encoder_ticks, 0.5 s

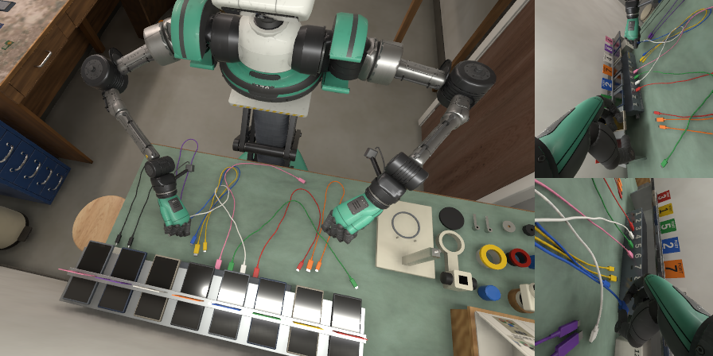R joints 61 65 -78 114 31 -37 2, 531 -203 56, 50 -28 -82, 52 85 2, 4, tips 17 33 106, 18 60 108, 6 43 65, -10 41 58, -21 40 53. L joints 98 85 -86 119 97 -53 -40, 478 282 231, 34 16 -93, -42 91 0, 14, tips 17 -27 106, 17 -67 108, 7 -44 74, -10 -40 66, -21 -39 60. Torso joints 265. Base. Camera 673 130 909, -41 -9 -91, -20 98 0
2740,2783,1157,3348,2402,1622,2070,4,17,33,106,18,60,108,6,43,65,-10,41,58,-21,40,53,3158,3017,1070,3402,3152,1446,1595,14,17,-27,106,17,-67,108,7,-44,74,-10,-40,66,-21,-39,60,265,0,0,2048

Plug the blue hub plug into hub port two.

2841,2669,1176,3393,2547,1499,1962,0,18,38,104,19,54,106,6,44,63,-11,42,56,-21,41,51,3157,3017,1070,3401,3152,1446,1594,14,17,-27,106,18,-67,107,6,-44,74,-9,-40,66,-21,-39,59,264,0,0,2048
